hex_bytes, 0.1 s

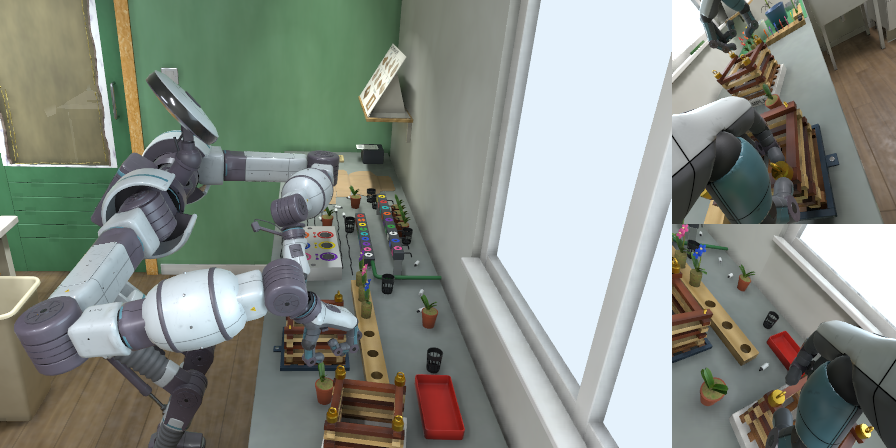R 17 777 984, 1 100 0, 88 -1 47, 19, tips 24 31 133, 25 86 136, 9 54 93. L -88 859 1339, 1 100 -4, -34 4 94, 8, tips 25 -38 133, 26 -76 135, 9 -56 79. Base. Camera 976, 1 42 91, 100 -3 0

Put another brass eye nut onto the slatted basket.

800800800800800800D6E8008008008008008008008008008087EC8048008219ABFFF800800800800800800800800800800800800
